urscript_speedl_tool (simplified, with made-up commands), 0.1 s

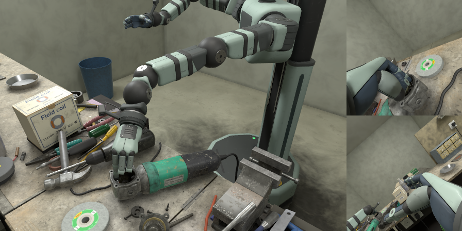R -150 254 1151, 21 -6 -98, -98 -7 -21, 81, tips 13 -10 103, 18 89 104, 3 90 105, -11 90 102. L -132 435 442, -18 93 -33, -5 33 94, 0, tips 18 -37 67, 15 -39 104, 5 -37 62, -9 -34 56. Camera 505, -1 53 85, 100 1 0

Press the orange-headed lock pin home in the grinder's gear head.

right: speedl(in_tool([0.000, 0.000, 0.000, 0.00, 0.00, 0.00]), a=5)
right: rq_move(0)
right: set_thumb([0.000, 0.000, 0.000])
right: set_index([0.000, 0.000, 0.000])
right: set_middle([0.000, 0.000, 0.000])
right: set_ring([0.000, 0.000, 0.000])
left: speedl(in_tool([-0.012, 0.004, 0.021, 0.00, 0.00, 0.00]), a=5)
left: rq_move(255)
left: set_thumb([0.000, 0.000, 0.000])
left: set_index([0.000, 0.000, 0.000])
left: set_middle([0.000, 0.000, 0.000])
left: set_ring([0.000, 0.000, 0.000])
